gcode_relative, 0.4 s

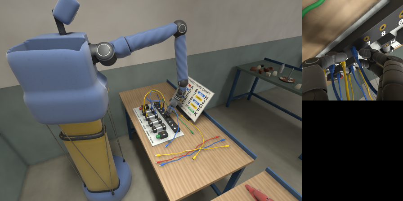R 121 -692 913, -11 53 -84, -90 31 32, 29, tips 0 -27 158, 15 25 160, -15 26 160. Base. Camera -990 -474 1847, 82 -6 -57, -8 -100 -2

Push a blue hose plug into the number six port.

G91 G1 X-1.5 Y-3.2 Z3.5 A0.0 B0.0 C0.0 S29.6
